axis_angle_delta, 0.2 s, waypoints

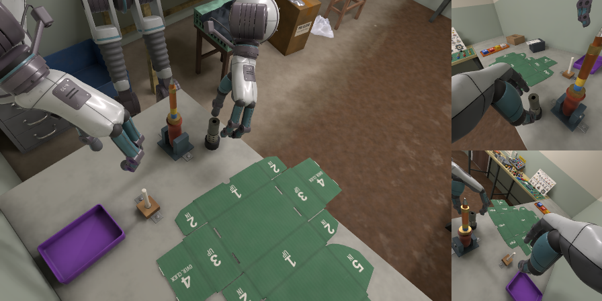R 666 -240 1032, 4 4 -100, 77 64 5, 50, tips 21 23 153, 30 93 155, 6 93 154. L 601 40 899, 2 -39 -92, -99 9 -6, 57, tips 21 -19 153, 30 -96 155, 5 -96 154. Base. Camera 999 -250 1491, -44 35 -83, 49 86 11

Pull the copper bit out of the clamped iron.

right position: 0.0 -0.1 0.0; gripper: 5.0; thumb: 0.0 0.0 0.0; index: 0.0 0.0 0.0; middle: 0.0 0.0 0.0
left position: 0.8 -2.1 4.7; rotation: 0.80 -0.17 -0.57 6.1; gripper: 5.6; thumb: 0.0 0.0 0.0; index: 0.0 -0.1 0.0; middle: 0.0 0.0 0.0
base: 0.0 0.0 0.0
